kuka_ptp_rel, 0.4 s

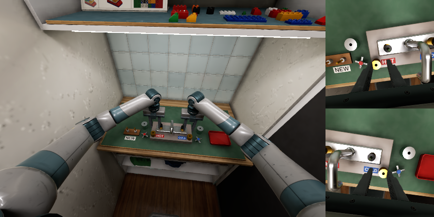R joints 51 18 -56 80 50 -99 48, 658 -118 134, 0 1 -100, -2 -100 -1, 42. L joints 55 19 -63 79 54 -95 50, 660 108 134, 1 -1 -100, -1 -100 1, 42. Torso joints 932. Base. Camera 138 8 821, 71 7 -70, 9 -100 0

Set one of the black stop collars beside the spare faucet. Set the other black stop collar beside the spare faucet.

R: PTP_REL {A1 2.06, A2 -4.73, A3 -0.71, A4 -9.44, A5 -1.29, A6 3.24, A7 -3.09}
L: PTP_REL {A1 2.13, A2 -4.79, A3 -1.56, A4 -9.54, A5 -0.24, A6 3.41, A7 -2.95}
